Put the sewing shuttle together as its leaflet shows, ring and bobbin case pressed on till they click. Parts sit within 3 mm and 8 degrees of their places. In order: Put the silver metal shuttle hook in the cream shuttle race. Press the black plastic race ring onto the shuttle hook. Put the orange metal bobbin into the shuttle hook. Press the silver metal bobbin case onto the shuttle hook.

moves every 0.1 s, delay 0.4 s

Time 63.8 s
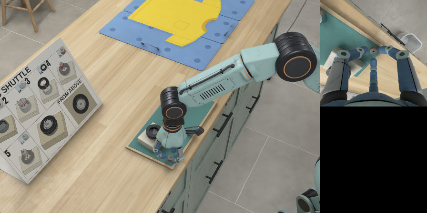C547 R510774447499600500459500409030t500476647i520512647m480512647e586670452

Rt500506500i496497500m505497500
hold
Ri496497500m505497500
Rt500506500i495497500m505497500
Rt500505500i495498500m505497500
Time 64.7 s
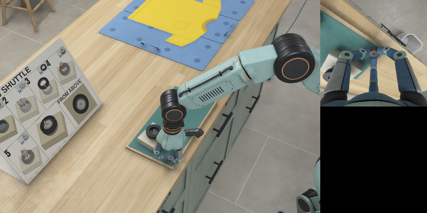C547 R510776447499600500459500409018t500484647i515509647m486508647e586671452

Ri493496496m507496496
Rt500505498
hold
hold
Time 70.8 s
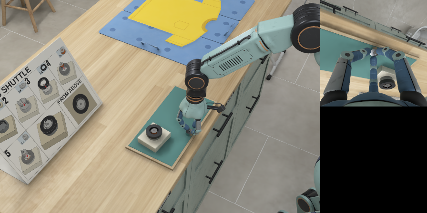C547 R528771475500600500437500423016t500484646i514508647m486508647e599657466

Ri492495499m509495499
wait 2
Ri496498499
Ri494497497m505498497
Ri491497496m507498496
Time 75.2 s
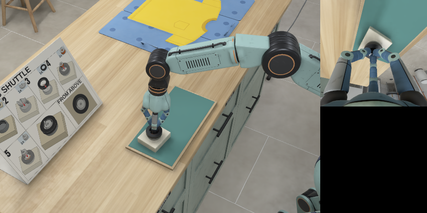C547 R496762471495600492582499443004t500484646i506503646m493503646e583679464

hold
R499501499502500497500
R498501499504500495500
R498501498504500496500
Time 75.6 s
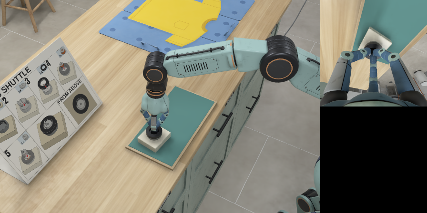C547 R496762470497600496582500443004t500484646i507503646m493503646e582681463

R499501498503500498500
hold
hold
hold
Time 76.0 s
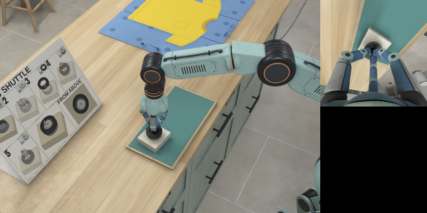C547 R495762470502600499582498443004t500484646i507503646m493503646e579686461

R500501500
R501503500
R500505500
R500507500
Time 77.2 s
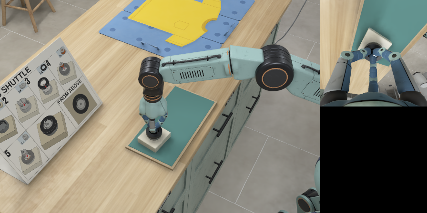C547 R495764470502600501582499443004t500485646i509502645m495502644e579687461

Ri490501498m496502501
Ri488502497m495504501
Ri485503496m495506502
Ri484505496m496508503
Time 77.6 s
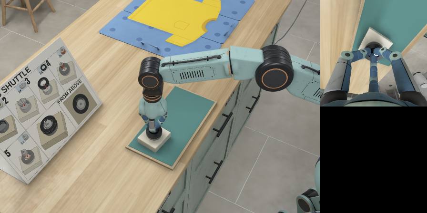C547 R495764469502600501582499443004t500484646i510503646m497502645e579687460

Ri484505496m498508505
hold
Ri501500500m504500502
Ri500500499m505500501
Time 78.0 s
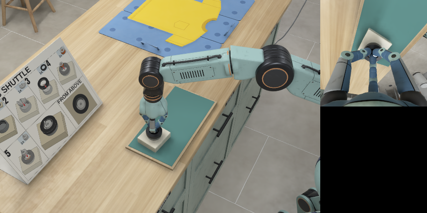C547 R496764470502600501582499443004t500485646i506502645m492502644e579687461

R499512497i499500500m501500501
R499506500i497502501m497502501
R500501501t500497500i499503501m494503501
R500495501t500495500i501504500m493504500
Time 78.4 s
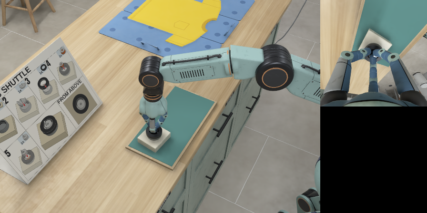C547 R495764470502600501582499443004t500484646i507502646m494502644e579687461

R501487500499500501500t500486500i517512500m484511501
R503479500499500503500t500487500i520513500m482512501
R508471499t500491500i516510500m486510501
R513464498i508505500m493505501
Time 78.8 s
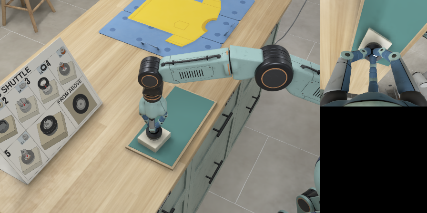C547 R495763470503600501582498443006t500484646i508503646m492502645e579687461

R515466498
R514471498
R510478498
R505484499
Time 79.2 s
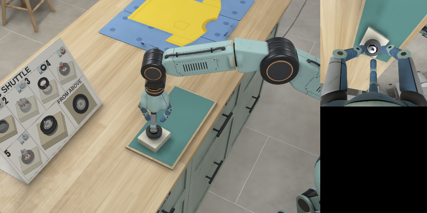C547 R498753470500600500582500443043t500470646i525515646m474514646e584676461

R502491500
R500497500
hold
hold
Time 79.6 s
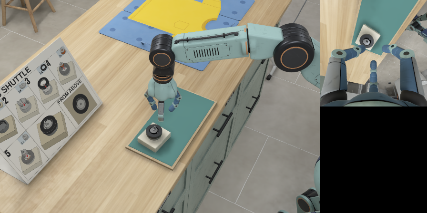C547 R503741469500600500582500443045t500469646i527516646m473515646e589668461

R495506500500508500500t500503500i498498500m503499500
R490512500500518500500t500511500i491494500m510495500
R489515500499529500500t500511500m510494500
R491514500500538500500t500511500i490494500m510494500
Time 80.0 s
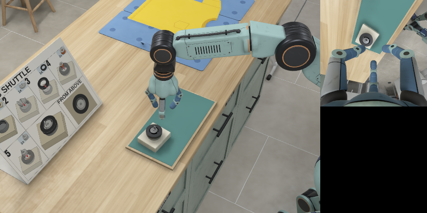C547 R503740469500600500582500443045t500469646i527516646m473515646e589668461

R493514500500543500500t500503499i495497498m505497498
R494514500500543500500t500515493i481489489m519489489
R495514500500543500500t500503499i495498498m505497498
R496516500500544500500t500515493i483490490m518490489
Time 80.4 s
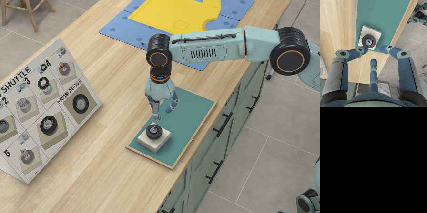C547 R499744469500600500559499419027t500479646i520511646m481511647e585674461

R496515500500543500500t500495504i506504506m493504506
R497515500500542500500t500504499i495497498m506497498
R498515500500536500500t500492504i508505505m492505505
R499513500500527500500t500496502i505503503
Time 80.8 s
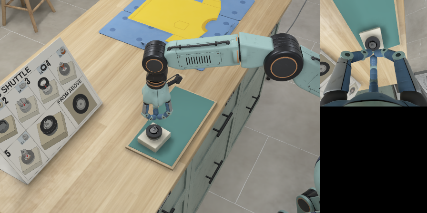C547 R497751469500600500499500400003t500489643i508504641m493504642e583678461

R500507500500515500500t500495503
Rm497502502
hold
hold
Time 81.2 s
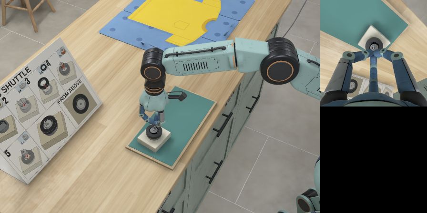C547 R496756469500600500449500414002t500490644i508504643m493504643e581681461

Rt500502500i499500501m502499500
hold
Ri499499500
hold
hold
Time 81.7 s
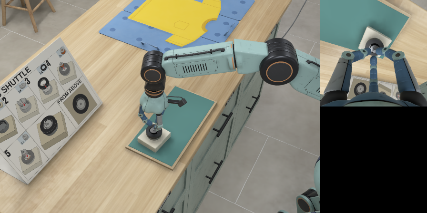C547 R496758469500600500438500422012t500486647i513507647m488507647e581681461

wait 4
R500505500
R500510500
R500511501
R500510501
R500509500
R500508499
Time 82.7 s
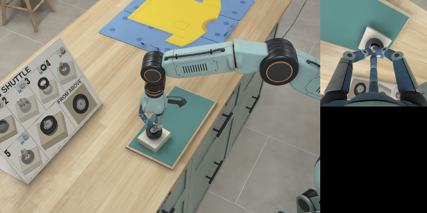C547 R496759469500600500438500422011t500487647i512506647m488507647e581682461

R500508500
R500512500i499502501
R500516500i498503501m499502501
R500518500i498504502m499503502
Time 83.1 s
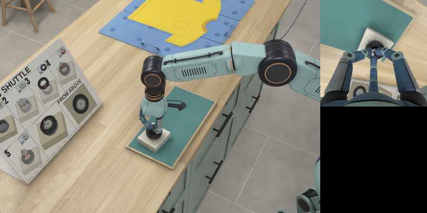C547 R496763469500600500438500422011t500487647i512506646m489506646e581683461

R500518500t500499500i497506503m499505503
Ri497507503
R500512500t500498501i497508504m499507504
R499506501t500500501i500502501m501502501
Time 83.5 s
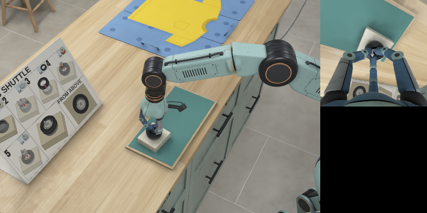C547 R496764469499600500438499422010t500487646i512506646m488506646e581683461

R499500500i502503500
R499494500t500501499m502502499
R499485500i502502499m501502499
R500480500i500500499m500500499
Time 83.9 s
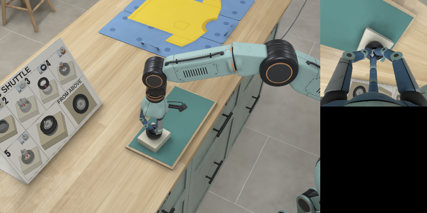C547 R496763469499600500438499422011t500486647i511506647m487506647e581683461

R500487500i500499500m499499500
R500496500
Ri499499500
Ri499499500
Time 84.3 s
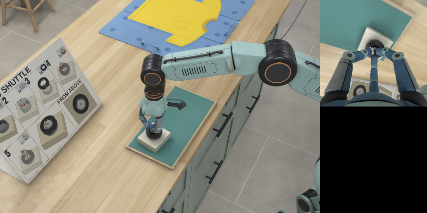C547 R496759469500600500438500422012t500487646i513508646m490508646e581681461

R500498500t500493500i505503500m494503500
R501490500t500483500i514508500m485508500
R503480499
R509470498
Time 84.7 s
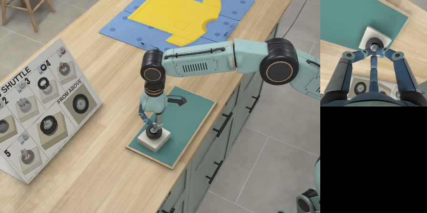C547 R496757469500600500438500422011t500487646i512507646m489507646e581681461

R514465498
R515466498i502501500
R513472498
R509479499
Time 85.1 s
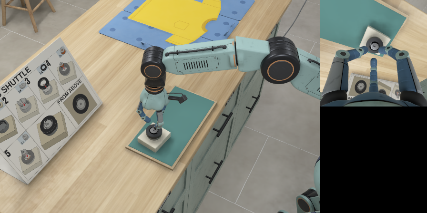C547 R497751469500600500438500422039t500472646i523514646m477514646e584676460

R504486499
R501492499
hold
hold
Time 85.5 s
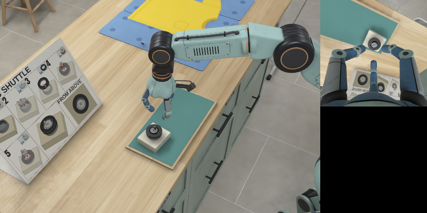C547 R502738468500600500438500422044t500470646i526515646m474515647e589668460

hold
hold
hold
hold
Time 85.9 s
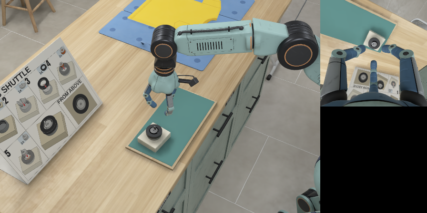C547 R503734468500600500438500422044t500470646i526515646m474515647e590666460

hold
hold
hold
hold
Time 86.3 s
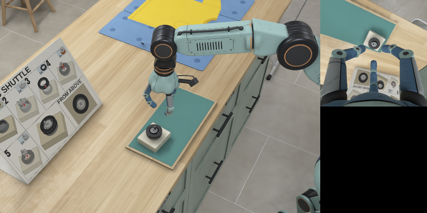C547 R503735468500600500438500422044t500470646i526515646m474515647e590666460

hold
hold
hold
hold
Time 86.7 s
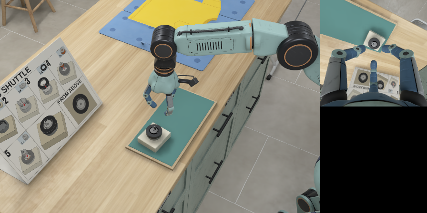C547 R503735468500600500438500422044t500470646i526515646m474515647e590666460

done
